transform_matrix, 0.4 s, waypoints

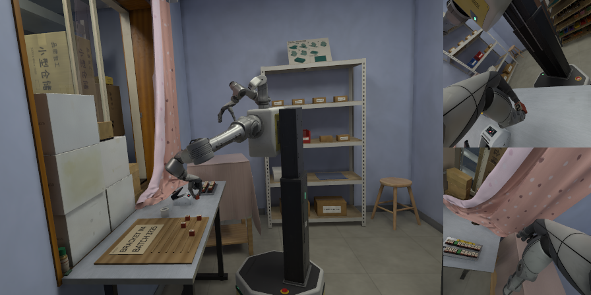R 407 -240 484, 0 0 -100, 100 0 0, 104, tips 9 -10 133, 25 112 135, 7 113 135, -11 113 131. L 380 318 94, 4 -16 -99, 49 86 -12, 7, tips 16 -34 134, 16 -68 135, 7 -48 68, -11 -46 60. Base. Camera -474 1725 598, 43 -89 -14, -90 -42 -7
right matrix: 0.000 1.000 -0.001 0.407 1.000 0.000 -0.003 -0.240 -0.003 -0.001 -1.000 0.484; gripper: 0.104; thumb: 0.009 -0.010 0.133; index: 0.025 0.112 0.135; middle: 0.007 0.113 0.135; ring: -0.011 0.113 0.131
left matrix: -0.871 0.489 0.035 0.380 0.479 0.864 -0.158 0.318 -0.108 -0.121 -0.987 0.094; gripper: 0.007; thumb: 0.016 -0.034 0.134; index: 0.016 -0.068 0.135; middle: 0.007 -0.048 0.068; ring: -0.011 -0.046 0.060
base: 0.000 0.000 0.000

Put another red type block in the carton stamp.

right matrix: 0.000 1.000 -0.002 0.407 1.000 0.000 -0.001 -0.241 -0.001 -0.002 -1.000 0.483
left matrix: -0.644 0.765 -0.026 0.419 0.746 0.620 -0.241 0.170 -0.168 -0.175 -0.970 0.094; gripper: 0.000; thumb: 0.017 -0.054 0.127; index: 0.019 -0.048 0.128; middle: 0.007 -0.048 0.067; ring: -0.011 -0.045 0.061
